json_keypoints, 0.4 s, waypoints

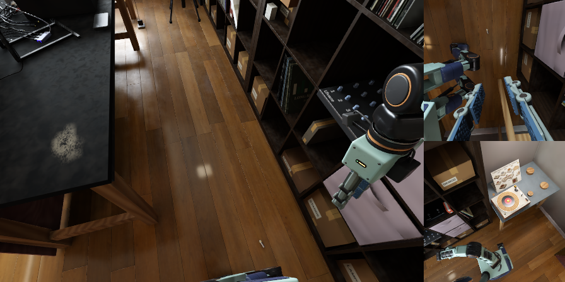R 256 309 978, 10 -23 -97, 92 38 0, 40. Base. Head 84 58. Camera -73 203 1436, 5 53 -85, 99 -10 0
{"arm": {"points": [244.6, 336.6, 1094.2, 228.5, 297.7, 977.8, 284.4, 320.8, 978.1]}, "base": [0.0, 0.0, 0.000], "head": [1.468, 1.011]}

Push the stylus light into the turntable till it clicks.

{"arm": {"points": [244.7, 336.6, 1086.6, 228.6, 297.8, 970.2, 284.5, 320.9, 970.5]}, "base": [0.0, 0.3, 0.000]}
